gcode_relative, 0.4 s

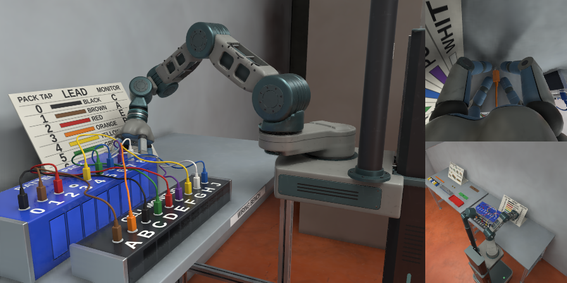R 541 262 37, -21 54 -82, -87 28 41, 33, tips 0 -26 157, 26 0 157, 0 26 157, -23 0 157. Base. Camera -119 1043 360, 45 -87 -23, -89 -46 -1

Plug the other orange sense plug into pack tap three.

G91 G1 X0.0 Y0.0 Z0.0 A0.0 B0.0 C0.0 S20.6
M100 (thumb) 0.0 5.8 0.0
M100 (index) -4.6 0.0 0.0
M100 (middle) 0.0 -6.1 0.0
M100 (ring) 5.9 0.0 -0.7
